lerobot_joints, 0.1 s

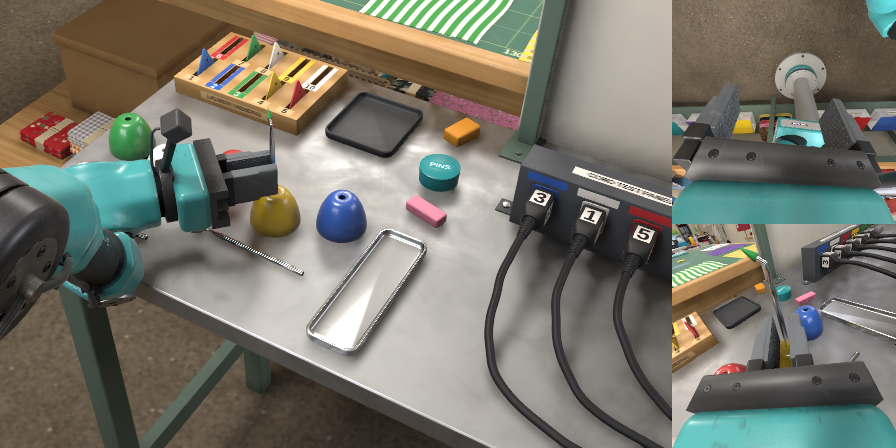R joints -18 78 77 -133 82 -36, 840 25 75, 86 -50 -1, -50 -86 0, 14. L joints -10 16 109 -23 61 23, 537 279 294, 0 0 -100, 0 -100 0, 94. Camera 329 -530 697, 55 48 -68, 67 -74 2
{"right_j1.pos": -18.0, "right_j2.pos": 77.7, "right_j3.pos": 77.0, "right_j4.pos": -133.3, "right_j5.pos": 81.8, "right_j6.pos": -35.7, "right_grip.pos": 15, "left_j1.pos": -10.4, "left_j2.pos": 16.3, "left_j3.pos": 108.7, "left_j4.pos": -22.7, "left_j5.pos": 60.7, "left_j6.pos": 22.6, "left_grip.pos": 100}

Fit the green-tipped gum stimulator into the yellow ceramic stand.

{"right_j1.pos": -18.0, "right_j2.pos": 77.7, "right_j3.pos": 77.0, "right_j4.pos": -133.3, "right_j5.pos": 81.8, "right_j6.pos": -35.7, "right_grip.pos": 20, "left_j1.pos": -10.4, "left_j2.pos": 16.3, "left_j3.pos": 108.8, "left_j4.pos": -22.7, "left_j5.pos": 60.7, "left_j6.pos": 22.6, "left_grip.pos": 100}
